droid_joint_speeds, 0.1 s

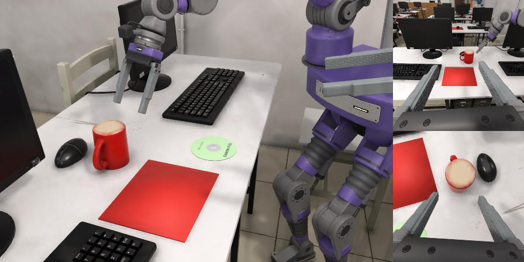R joints -2 33 116 11 55 156, 636 -117 132, 44 17 -88, 36 -93 0, 80. L joints 41 18 127 82 88 90, 458 306 307, 65 -72 -24, -72 -68 10, 80. Torso joints 276. Camera 866 646 487, -41 -77 -48, -88 47 0

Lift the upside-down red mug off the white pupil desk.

[-0.05, 0.18, 0.01, -0.03, -0.01, 0.06, 0.00, 0.00, 0.00, 0.00, 0.00, 0.00, 0.00, 0.00, 0.000]
